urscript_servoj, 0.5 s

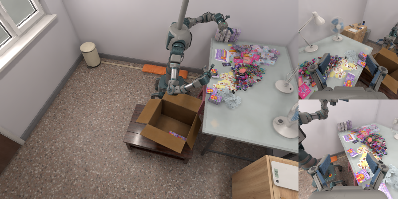R joints 7 51 37 118 -54 89 -37, 366 -330 1048, 28 92 -28, 95 -32 -8, 96. L joints 82 49 -49 130 72 -48 -149, 473 33 1162, 52 -82 -24, -83 -55 6, 96. Torso joints 269. Base. Camera 140 -1499 2152, -17 55 -82, 97 25 -3
servoj([0.1216, 0.8914, 0.6535, 2.0602, -0.9346, 1.5512, -0.6372]) # right
rq_move(0) # right
servoj([1.4360, 0.8594, -0.8497, 2.2683, 1.2577, -0.8427, -2.5919]) # left
rq_move(0) # left
set_torso([0.269])
set_base([0.000, 0.000, 0.0000])

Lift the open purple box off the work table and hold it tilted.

servoj([1.3282, 0.8290, -1.0383, 2.2304, 1.3304, -0.8739, -2.9035]) # left
set_base([0.000, 0.000, -0.0001])
